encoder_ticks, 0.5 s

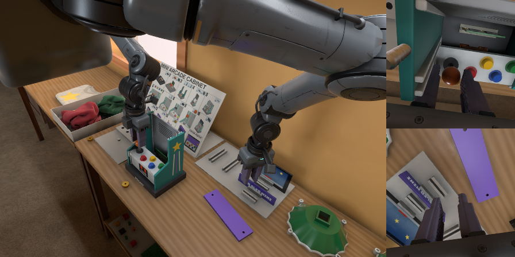R joints 76 48 -123 95 -48 -13 71, 403 -308 141, 0 0 -100, -90 44 0, 25. L joints 58 20 -110 111 -71 -39 -2, 234 65 153, 0 -1 -100, -3 -100 1, 33. Torso joints 710. Base. Camera -122 -534 728, 58 55 -60, 71 -70 6
2916,2590,654,3134,1503,1902,2861,25,2711,2277,801,3314,1237,1606,2028,33,710,0,0,2048

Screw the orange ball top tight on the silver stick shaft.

2915,2590,654,3133,1504,1902,2860,25,2706,2276,806,3313,1230,1601,2764,33,711,0,0,2048
